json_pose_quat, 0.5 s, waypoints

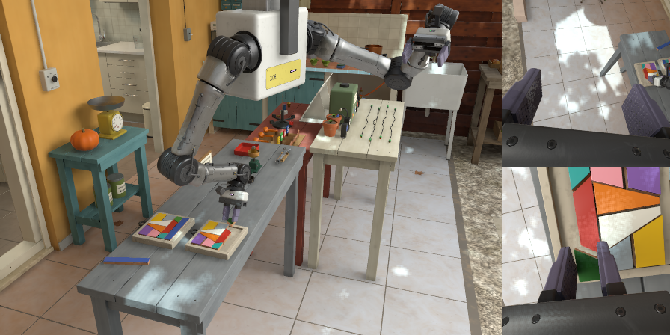R -7 -198 940, 15 -48 -86, -96 -29 0, 26. L 517 105 1542, 1 -82 -57, -100 0 -1, 94. Base. Camera 946 -1261 1801, -57 71 -42, 78 62 -1
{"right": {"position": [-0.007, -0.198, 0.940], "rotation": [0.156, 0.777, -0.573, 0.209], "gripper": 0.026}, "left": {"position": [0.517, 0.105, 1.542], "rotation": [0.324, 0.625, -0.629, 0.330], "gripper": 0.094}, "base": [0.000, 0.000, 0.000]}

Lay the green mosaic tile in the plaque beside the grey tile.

{"right": {"position": [-0.004, -0.195, 0.913], "rotation": [0.198, 0.784, -0.560, 0.176], "gripper": 0.000}}
